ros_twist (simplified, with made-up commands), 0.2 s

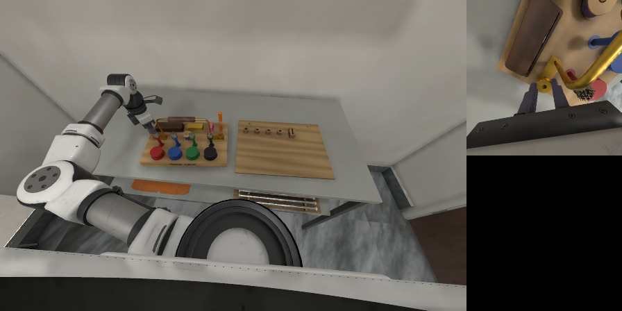R 696 401 80, 1 0 -100, -68 -73 0, 28. Base. Head 4 56. Camera 241 5 599, 56 4 -83, 7 -100 0

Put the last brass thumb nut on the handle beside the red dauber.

twist: {linear: {x: -0.001, y: 0.004, z: -0.023}, angular: {x: 0.00, y: 0.00, z: 0.00}}
gripper: {position: 0.022}
cmd_vel: {linear: {x: 0.000, y: 0.000}, angular: {z: 0.00}}
head: {pan: 0.00, tilt: 0.00}
